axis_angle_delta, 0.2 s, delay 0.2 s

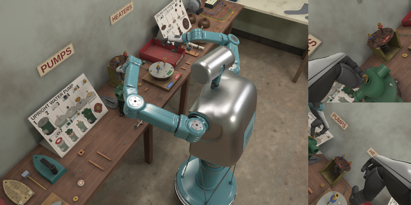R 540 -268 334, 42 9 -90, 89 19 43, 32, tips 16 14 109, 16 80 109, 6 43 75. L 643 70 266, 0 0 -100, -100 8 0, 1, tips 15 -37 124, 20 -52 126, 5 -54 125. Base. Camera -139 953 1347, 36 -57 -74, -84 -54 0

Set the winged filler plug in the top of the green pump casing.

right position: 0.0 0.0 0.0; gripper: 3.3; thumb: 0.0 0.0 0.0; index: -0.1 0.0 0.0; middle: 0.1 0.0 -0.1
left position: -0.2 -0.1 -0.7; rotation: 0.01 -0.14 -0.99 3.3; gripper: 0.0; thumb: 0.3 -1.8 -0.7; index: 0.0 1.4 -0.6; middle: 0.0 0.6 -0.2
base: 0.0 0.0 0.0
